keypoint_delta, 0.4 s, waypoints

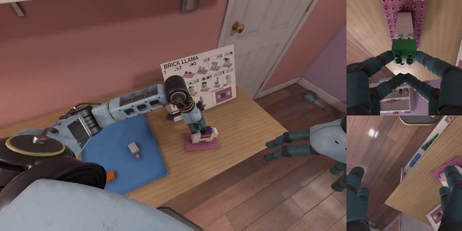R 287 324 118, 0 100 0, -88 0 48, 112, tips 19 -66 131, 19 66 131, -19 66 131, -19 -66 131. L 106 497 341, 45 89 4, -8 -1 100, 25, tips 19 20 130, 19 -20 131, -19 -5 126, -19 5 126. Base. Camera 644, 0 79 62, 100 0 0

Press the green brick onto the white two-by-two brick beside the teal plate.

R499500500i500500500m500500500 L504508500504498489504497518t500474489i500540477m500523485r500478485 B500500500
